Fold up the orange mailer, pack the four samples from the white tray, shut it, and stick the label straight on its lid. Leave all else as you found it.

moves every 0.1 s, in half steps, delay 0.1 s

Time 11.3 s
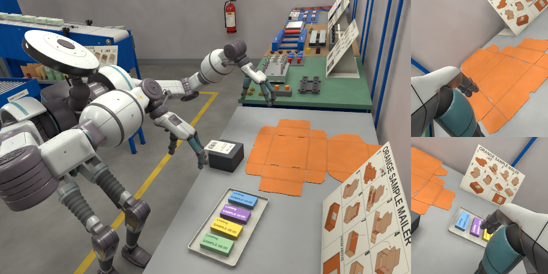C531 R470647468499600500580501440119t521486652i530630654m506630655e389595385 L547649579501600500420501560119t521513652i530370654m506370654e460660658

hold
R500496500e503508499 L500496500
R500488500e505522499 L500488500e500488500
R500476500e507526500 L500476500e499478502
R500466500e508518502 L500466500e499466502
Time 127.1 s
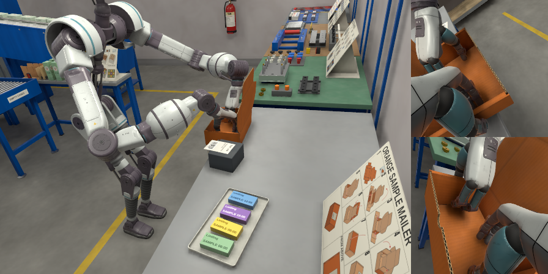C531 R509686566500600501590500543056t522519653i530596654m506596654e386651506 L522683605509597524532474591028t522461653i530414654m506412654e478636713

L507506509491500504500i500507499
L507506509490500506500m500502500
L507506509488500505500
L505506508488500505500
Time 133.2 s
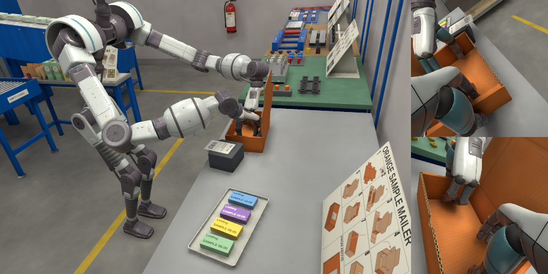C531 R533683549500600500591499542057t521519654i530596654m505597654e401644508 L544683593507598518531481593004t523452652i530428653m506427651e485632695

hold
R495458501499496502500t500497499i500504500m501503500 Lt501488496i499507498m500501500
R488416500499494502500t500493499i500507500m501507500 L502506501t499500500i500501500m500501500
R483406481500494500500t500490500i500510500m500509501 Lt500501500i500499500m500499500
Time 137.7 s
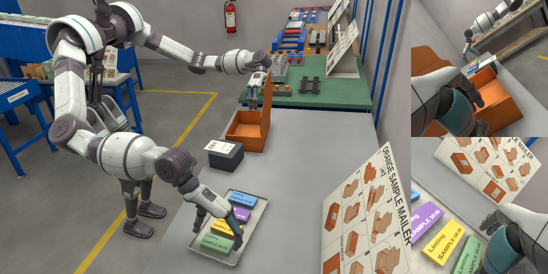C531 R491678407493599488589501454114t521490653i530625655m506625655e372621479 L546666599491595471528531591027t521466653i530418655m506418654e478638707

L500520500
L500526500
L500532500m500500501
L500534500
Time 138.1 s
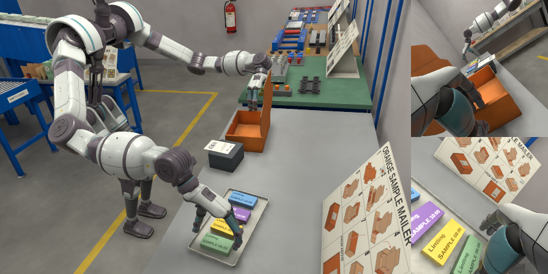C531 R490678407493599488589501454114t521490653i530625655m506625655e372621479 L547668599491595469529532590027t521466653i530418655m506418653e477639707

hold
L500532500m500500503
hold
Lm499500504
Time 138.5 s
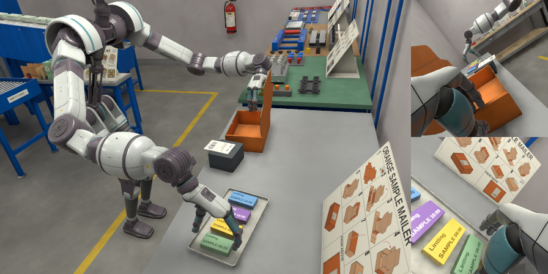C531 R490678407493599488589501454114t521490653i530625655m506625655e372621479 L547668599491594468529533590027t521466653i530418655m506418652e477640707

hold
hold
Li499501499m500501504
Li500501500
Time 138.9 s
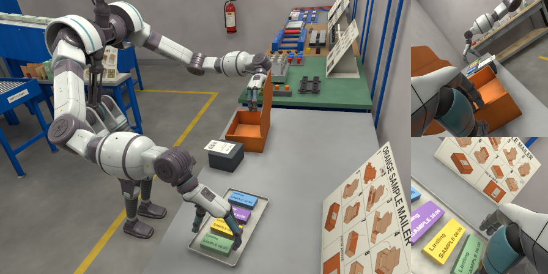C531 R490678407493599488589501454114t521490653i530625655m506625655e372621479 L546668599491594468529533590028t521466653i530418655m506417653e477640707

hold
hold
hold
R504524498t500502500i500498500m500498500 L501498498t500501500i500499500m500500503
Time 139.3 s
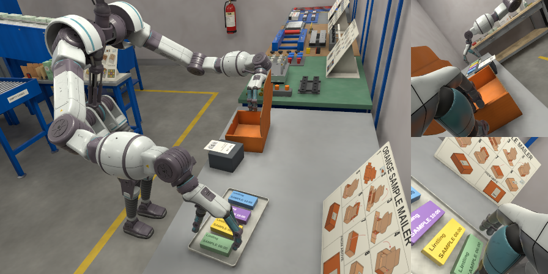C531 R490678407493599488589501454114t521490653i530625655m506625655e372621479 L547668599492594467529534590027t521466653i530419655m506417654e477640707

R502544497499500497500t500505500i500495500m500495500 L500466500509496505500t500505500i500495500m499496503
R503540499t500508500i500492500m500492500 L505456508508482514500t500508500i500492500m500491502
R498516499t500509500i500491500m500490500 L506462522509466524500t500510500i500490500m500489498
R496506502t500510500i500490500m500489500 L505476531510458529500t500511500i500490500m500490497e493490543
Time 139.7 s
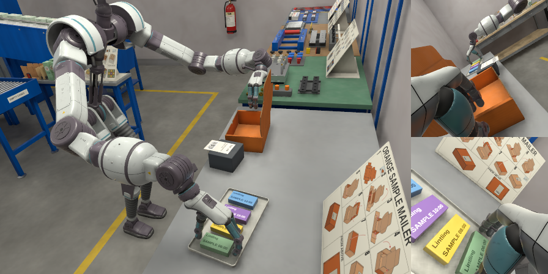C531 R491685406494599488589500454100t521498653i530618655m506618654e372623480 L547662601487595471518531593039t521472653i530412655m505411658e478638711

Rt500510500i500490500m500489500 L507480532508456530500
R502504501t500503500i500499500m499500500 L513482529505456531500m500497499
R501506498t500511501i500497501m500499500 L515486525505458531500
Rt500519501i500492501m500497500 L521484524505458531500
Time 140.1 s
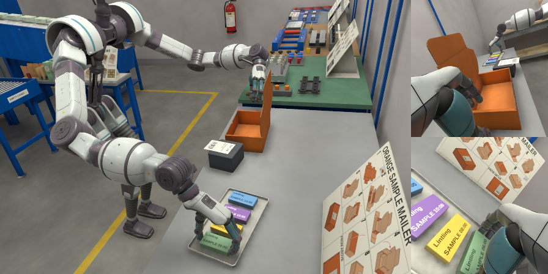C531 R491685407494599487589499454091t521501653i530613655m505613655e372624481 L549657607475592470480525595056t521481653i530404655m505403655e476636719

R498504499t501520501i499489501m501495500 L526484523501458531500
Rt501520500i499487500m500492499 L536488517495460532500
L548492512490460533500
R500494500t501518500i500487500 L561494506483460532500
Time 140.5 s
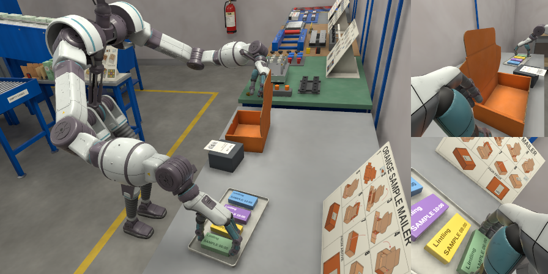C531 R491685407494599487589499454088t521504654i530613655m506613654e372624481 L555653611463584460448517584057t521481653i530404655m505403654e475636722

R500478500 L567498500480462530500
R500454500 L571496498476462528500
R500436500 L573496499476462528500e501508479
R500438500 L571498498476462528500
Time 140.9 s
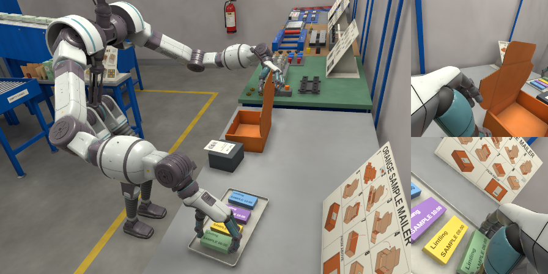C531 R491678407494599487589499454088t521504653i530612655m506612654e370621479 L570651611460567437423513563057t521481653i530404655m505403654e476638717

R500452500 L570496495476462528500
R500476500 L566500483476462528500
L555498463480464525500
L523500434488476516500
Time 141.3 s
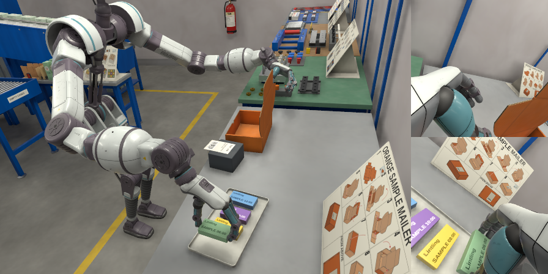C531 R491669407494599487589499454088t521504653i530612655m506612654e370619478 L585649608467545417408502538057t521481653i530404655m505403654e476640710

L492498416494488506500
L485500440
L494500478
hold
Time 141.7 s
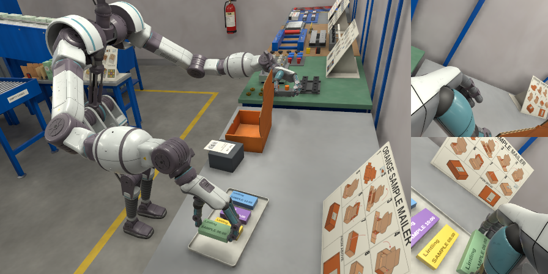C531 R491670406494599488589499454088t521504653i530612655m506612654e370619478 L585648594471540413405498530057t521481653i530404655m505403654e476642704

L499502502
Rt500519500
hold
R498500499
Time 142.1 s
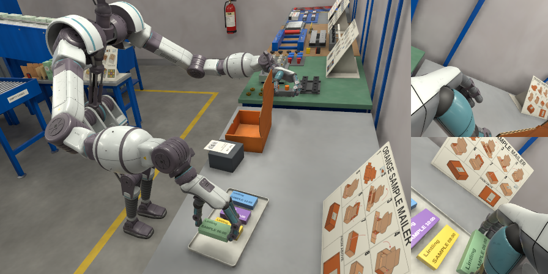C531 R491669407494599487589499454088t521504653i530612655m506612654e370619478 L585648595472540413405499530057t521481653i530404655m505403654e476642704

R498500499
hold
hold
R508494545500482500500
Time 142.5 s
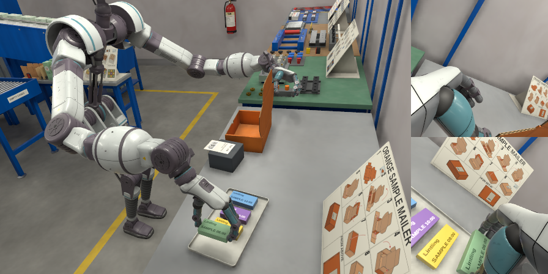C531 R490669407494599487589499454088t521504653i530612655m506612654e370619478 L585648595472540413405499530057t521481653i530404655m505403654e476642704

R519488590499464502500e473500495
R522486608499456502500
R522482608502456501500
R522486608503458499500
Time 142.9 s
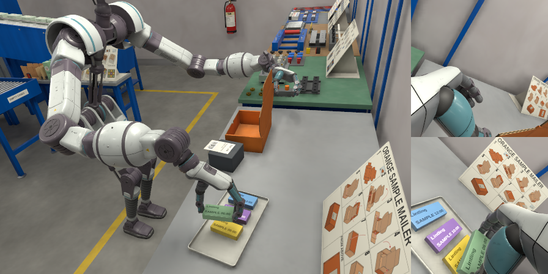C531 R495666428497599485598500482088t521504653i530612655m506612654e365619477 L585648595472540413405499530057t521481653i530404655m505403654e476642704

R523486607503458499500
R523486607502456501500
R523486607503456502500
R525486608503456502500 L500500500
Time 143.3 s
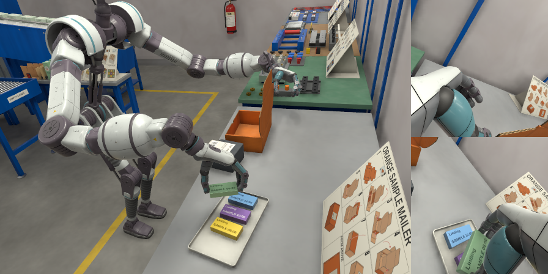C531 R500663450502599485599500514088t521504653i530612655m506612654e365621478 L585648594472540413405499530057t521481653i530404655m505403654e476642704

R525486608502456501500
R523486607502456501500
R525486608502456501500e533504508
R527488607502456501500
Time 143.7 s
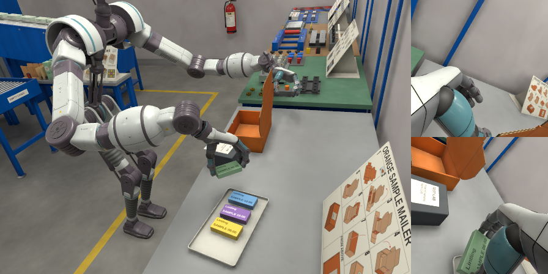C531 R506660474507599486589500545088t521504653i530612655m506612654e370622480 L585648594472540413405499530057t521481653i530404655m505403654e476642704

R530490606503456502500
R536492605503456502500
R537498603502456501500
R539500602502458501500
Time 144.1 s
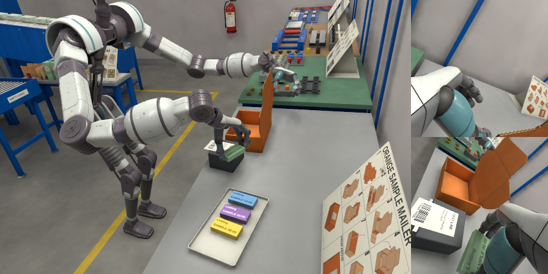C531 R513659496510599490570500572088t521504653i530612655m506612654e382625484 L585648594472541413405499530057t521481653i530404655m505403654e476642704

R539500602502458501500
R539498602500458500500
R540500601500460500500
R540502601502468501500
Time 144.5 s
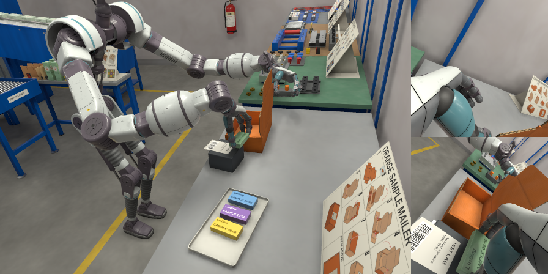C531 R522659518513599493544500590088t521504653i530612655m506612654e398627492 L585648594472541413405499530057t521481653i530404655m505403654e476642704

R540502601502476501500e564500540
R541502603500488500500
R539500602500496500500
R539506602
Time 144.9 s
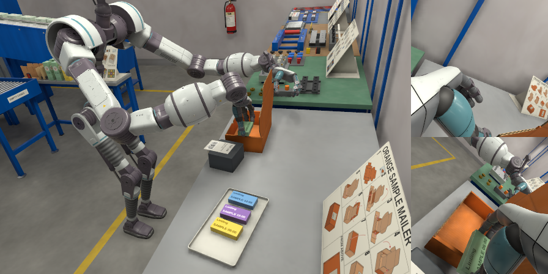C531 R531660541513599495534500594088t521504653i530612655m506612654e411628501 L585649594472540413405499530057t521481653i530404655m505403654e476642704

R541512596
R532544572
R522578541
R514602515
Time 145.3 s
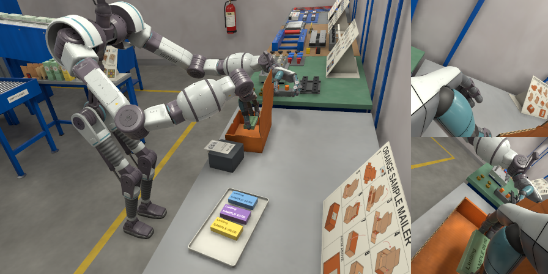C531 R538669556513599495534500594088t521504653i530612655m506612654e418632511 L585649595472540413405499530057t521481653i530404655m505403654e476642704

R508602502
R502576497
R501542498
R499516497
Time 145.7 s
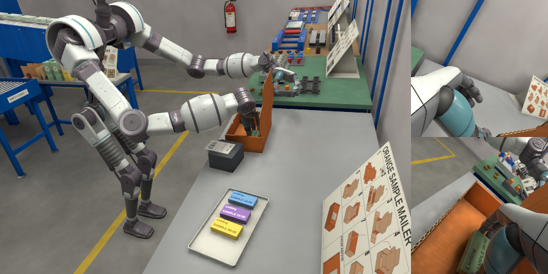C531 R539685557513599496534500594088t521504653i530612655m506612654e418637515 L585648594472541413405499530057t521481653i530404655m505403654e476642704

R498506499
hold
hold
Rt500514500i500492500m501495500
Rt500505500i500497500m500498500
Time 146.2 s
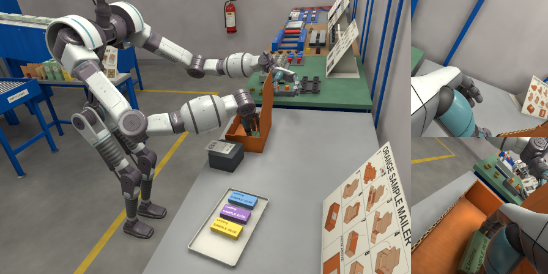C531 R539685557514599496534499594090t521502653i530612654m506613654e417638515 L585649594472540413405499530057t521481653i530404655m505403654e476642704

R498502499t500499500i500501500m500501500
hold
Ri500501500m500501500
Rt501500500m500501500
Rt500498500i500503500m500503500
Rt501494500i500507500m500507500
Rt501490500i500510500m500510500
Ri500508500
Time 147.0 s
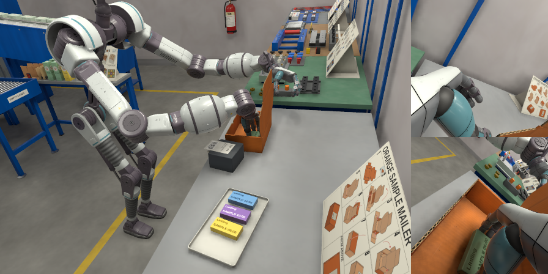C531 R539685557513599495534500594103t521496653i530620654m505620654e417638515 L585648594472540413405499530057t521481653i530404655m505403654e476642704

hold
hold
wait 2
R500492500
R497452501e503480483
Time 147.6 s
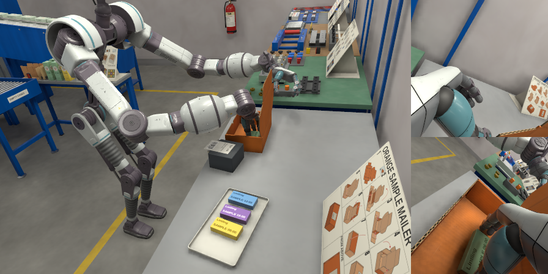C531 R539685557513599495534500594115t522490653i530626654m505625654e417638515 L585648594472540413405499530057t521481653i530404655m505403654e476642704

R493410500
R485392494
R478402478
R471436443
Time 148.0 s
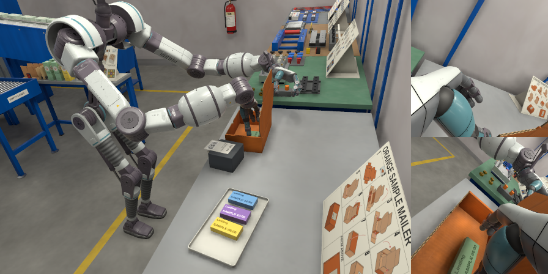C531 R537667556514599495534500594115t522490653i530626654m505625654e417631509 L585648594472540413405499530057t521481653i530404655m505403654e476642704

R464472411
R461492393
R461496393499502502500
R460498395499512502500e447486452
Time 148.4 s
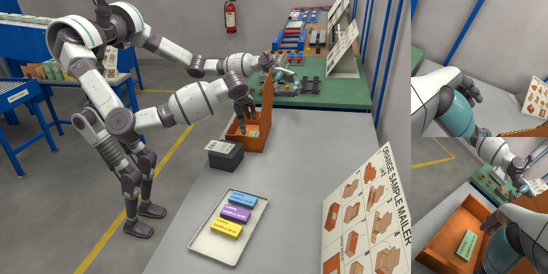C531 R529660537514599495534500594115t522490653i530626654m505625654e407628499 L585649594472541413405499530057t521481653i530404655m505403654e476642704

R459498397502522501500e438488452
R460496395500534500500
R460496395500546500500
R460500395500552500500
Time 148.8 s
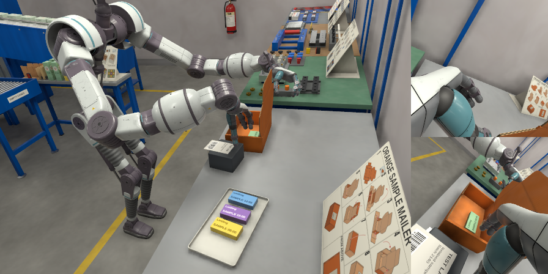C531 R520660514512599493552500585115t522490653i530626654m505625654e392626489 L585648594472540413405499530057t521481653i530404655m505403654e476642704

R461498398500554500500
R462498399500554500500
R464500395498554499500
R467504395498554499500
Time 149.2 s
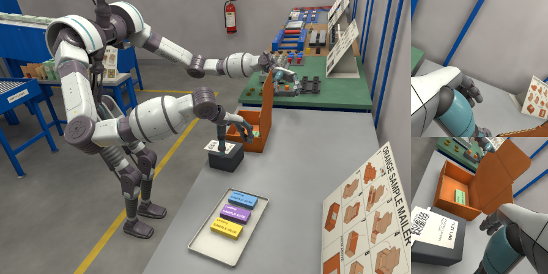C531 R511659492508599489582500557115t522490653i530626654m505625654e376625482 L585648594472540413405499530057t521481653i530404655m505403654e476642704

R473508393498554499500
R478514392500554500500
R484518390498554499500e472490488
R485520391498552499500
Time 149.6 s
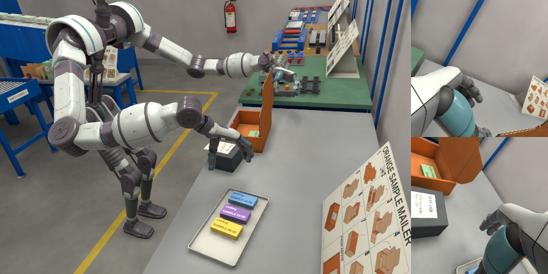C531 R505661468502599487598500520115t522490653i530626654m505625654e368623479 L585648594472541413405499530057t521481653i530404655m505403654e476642704

R485520391498552499500
R485520391498552499500
R485520391497552501500
R488520391497552501500
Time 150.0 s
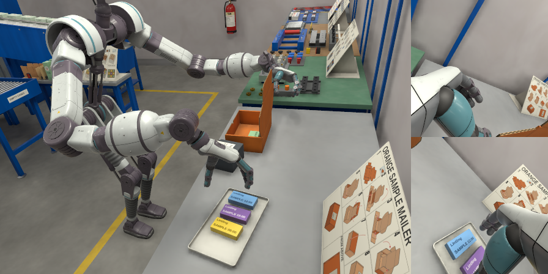C531 R502665444497599487598500481115t522490653i530626654m505625654e368623479 L585648594472541413405499530057t521481653i530404655m505403654e476642704

R490526396497552501500
R489550417497542501500
R492568442497528501500
R497552473497514501500
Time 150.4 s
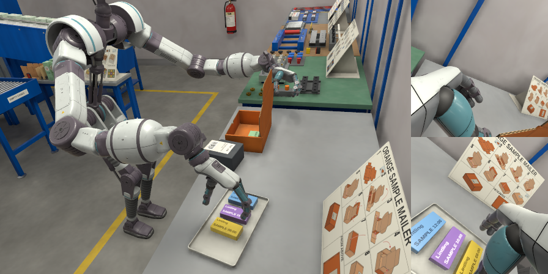C531 R499674424493599489586501449115t522490653i530626654m505625654e373625481 L585648594472541413405499530057t521481653i530404655m505403654e476643704

R501518491
hold
hold
R501502503
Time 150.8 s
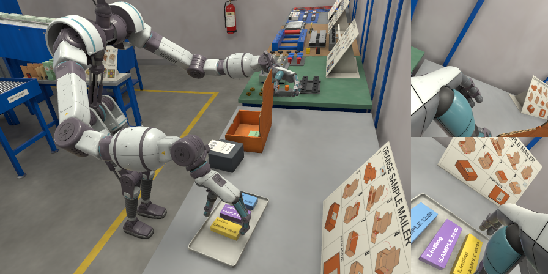C531 R498678421492599489584500446115t522490653i530626654m505625654e374626482 L585648594472541413405499530057t521481653i530404655m505403654e476642704

hold
R502502501
R502500504
hold
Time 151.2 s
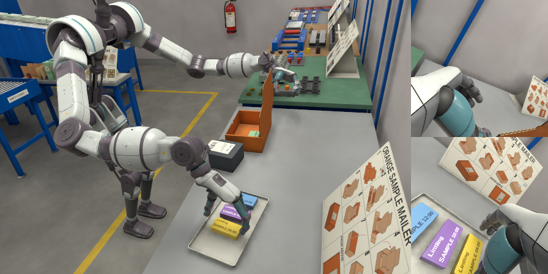C531 R499678422492599488584500446115t522490653i530626654m505625654e374626482 L585649594472541413405499530057t521481653i530404655m505403654e476642704

hold
hold
R502522497498498499500t500504500i500496500m500496500
R504542493498496499500t500508500i500492500m500492500
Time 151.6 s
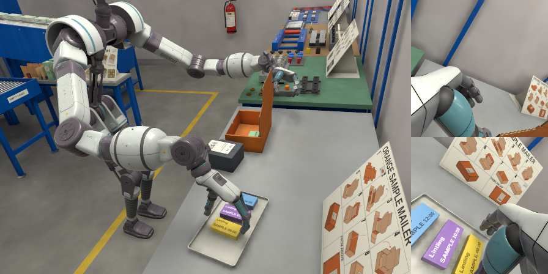C531 R499678422492599488584500446114t522490653i530625654m505625654e374626483 L585648594472540413405499530057t521481653i530404655m505403654e476642704

R502540497500496500500t500510500i500490500m500489500
R501518498t500510500i500490500m500489500
R500506500t499510500i500490500m500489500
Rt499501500i500499500m500500501
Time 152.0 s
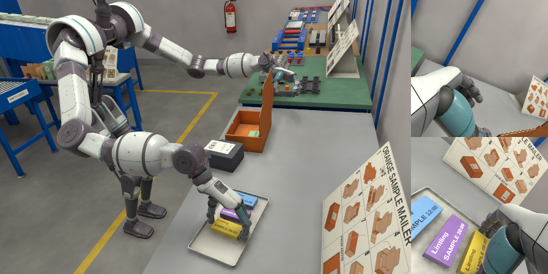C531 R499685421493599488585500448092t522501653i530613655m505613654e375628484 L585648594472541413405499530057t521481653i530404655m505403654e476642704

R498504499t500508501i500497501m500499501
Rt501517501i500493501m500496500
Rt501522500i500488500m500493499
R500504500t501520500i500488500
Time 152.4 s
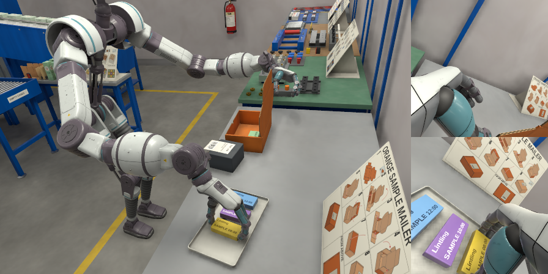C531 R499685421493599488585500448089t521503653i530613655m505613655e375628484 L585648594472540413405499530057t521481653i530404655m505403654e476642704

Ri500487500m501492499
Rt501519500
R500492500
R500476500
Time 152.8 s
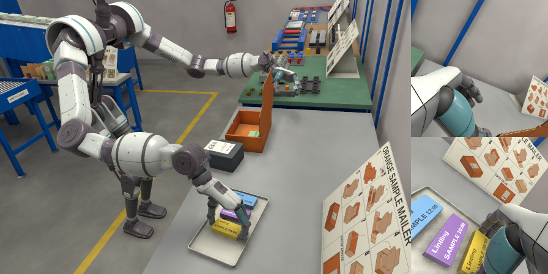C531 R499685421493599488585500448088t522504653i530612654m506613654e375628484 L585648594472540413405499530057t521481653i530404655m505403654e476643704

R500452500
R500438500e495474485
R500454500
hold
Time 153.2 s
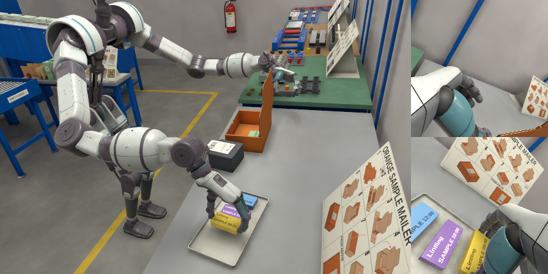C531 R499675421493599487585499448088t522504653i530612654m506613654e374624481 L585648594472540413405499530057t521481653i530404655m505403654e476642704

hold
hold
hold
hold
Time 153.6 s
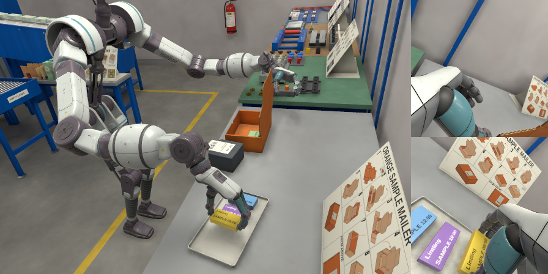C531 R499675421493599488585500448088t522504653i530612654m506613654e374624481 L585649594472540413405499530057t521481653i530404655m505403654e476642704

R499498502
R498496499
R498498499
hold
